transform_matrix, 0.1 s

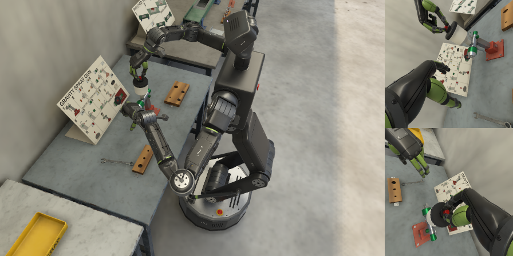R 491 26 1102, 0 0 -100, 71 71 0, 6, tips 15 36 124, 23 57 126, 5 57 125, -10 43 56, -22 41 51. L 453 242 1031, 46 0 -89, -56 78 -29, 88, tips 16 5 125, 24 -98 126, 6 -98 125, -10 -41 66, -21 -39 60. Base. Camera -47 1006 2042, 16 -62 -77, -95 -31 6
right matrix: -0.707 0.707 -0.002 0.491 0.707 0.707 0.004 0.026 0.004 0.001 -1.000 1.102; gripper: 0.006; thumb: 0.015 0.036 0.124; index: 0.023 0.057 0.126; middle: 0.005 0.057 0.125; ring: -0.010 0.043 0.056; little: -0.022 0.041 0.051
left matrix: -0.688 -0.561 0.461 0.453 -0.632 0.775 0.002 0.242 -0.358 -0.290 -0.888 1.031; gripper: 0.088; thumb: 0.016 0.005 0.125; index: 0.024 -0.098 0.126; middle: 0.006 -0.098 0.125; ring: -0.010 -0.041 0.066; little: -0.021 -0.039 0.060
base: 0.000 0.000 0.000

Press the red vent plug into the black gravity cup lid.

right matrix: -0.707 0.707 -0.008 0.493 0.707 0.707 -0.001 0.027 0.005 -0.006 -1.000 1.101; gripper: 0.000; thumb: 0.019 0.064 0.112; index: 0.021 0.043 0.120; middle: 0.005 0.044 0.119
left matrix: -0.688 -0.561 0.460 0.454 -0.631 0.775 0.003 0.242 -0.358 -0.289 -0.888 1.031; thumb: 0.016 0.004 0.125; little: -0.021 -0.039 0.059
